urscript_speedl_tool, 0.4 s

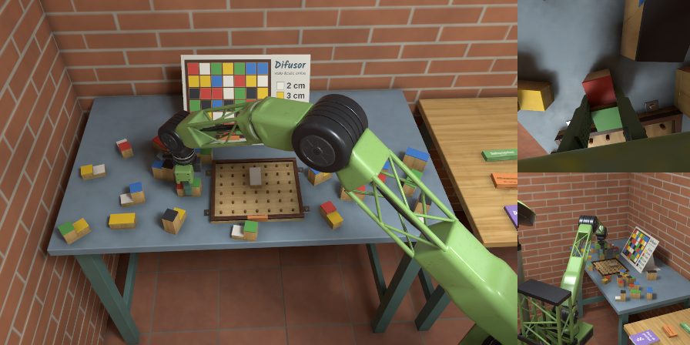R -208 1054 865, 0 100 0, -2 0 100, 34. Base. Camera 1074, 0 75 66, 100 -1 0

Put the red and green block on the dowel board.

speedl(in_tool([-0.033, -0.012, -0.187, 0.00, 0.00, 0.00]), a=5)
rq_move(255)
set_base([0.000, 0.000, 0.000])
